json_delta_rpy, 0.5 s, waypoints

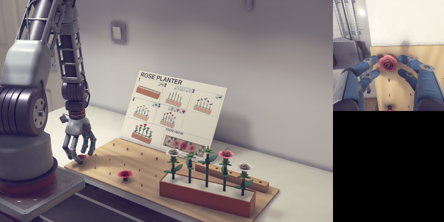R 603 179 48, 0 0 -100, 100 0 0, 44, tips 19 -30 146, 18 30 146, -18 31 146, -18 -30 146. Base. Camera -416 -927 802, 76 53 -37, 57 -82 0

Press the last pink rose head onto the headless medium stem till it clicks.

{"arm": {"position": {"x": -0.2, "y": 0.2, "z": -8.6}, "rotation": {"roll": 0.0, "pitch": -0.1, "yaw": 0.0}, "grip": 0.23, "thumb": {"thumb_x": 0.0, "thumb_y": 8.0, "thumb_z": 0.0}, "index": {"index_x": 0.0, "index_y": -7.5, "index_z": 0.0}, "middle": {"middle_x": 0.0, "middle_y": -7.5, "middle_z": 0.0}, "ring": {"ring_x": 0.0, "ring_y": 6.8, "ring_z": 0.0}}, "base": {"forward": 0.0, "left": -0.1, "turn_left": 0.0}}
